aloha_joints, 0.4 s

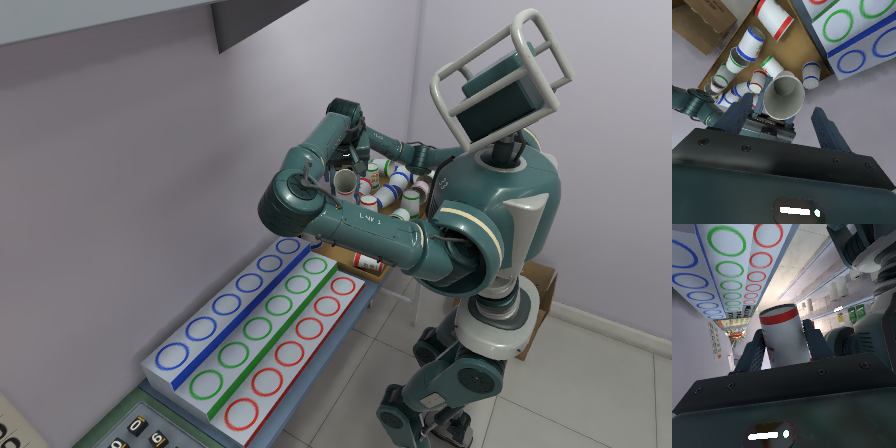R joints 59 24 -42 96 -68 92 127, 394 1 1110, -43 73 -53, -86 -51 -1, 51. L joints 124 37 -94 117 -66 69 -151, 376 33 1186, 19 -37 -91, 79 60 -8, 82. Torso joints 429. Base. Camera -64 815 1703, 41 -69 -60, -86 -51 -1
[2.170, 0.650, -1.641, 2.041, -1.146, 1.209, -2.635, 0.75, 1.031, 0.413, -0.742, 1.668, -1.178, 1.604, 2.225, 0.47, 0.429, 0.000, 0.000, 0.000]

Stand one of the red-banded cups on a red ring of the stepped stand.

[2.127, 0.620, -1.670, 2.049, -1.210, 1.162, -2.608, 0.75, 1.030, 0.411, -0.742, 1.660, -1.175, 1.606, 2.224, 0.45, 0.430, 0.000, 0.000, 0.000]
